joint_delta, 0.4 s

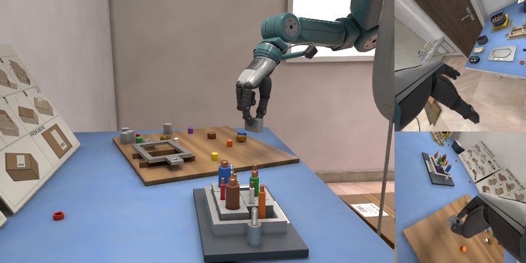R joints -50 28 35 138 50 -58 -10, 228 -381 95, 0 1 -100, 99 16 0, 6, tips 16 31 124, 16 59 125, 7 44 64. L joints 50 104 -58 124 57 -57 68, 372 500 248, 0 0 -100, -86 -50 0, 96, tips 15 12 123, 21 -106 124, 4 -106 125. Torso joints 424. Base. Camera 756 279 267, -49 -84 -23, -86 51 -2

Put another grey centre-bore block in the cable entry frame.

R807523293481253287778494t502513496i502488496m500500499 L500500499499500502500500 B500500500
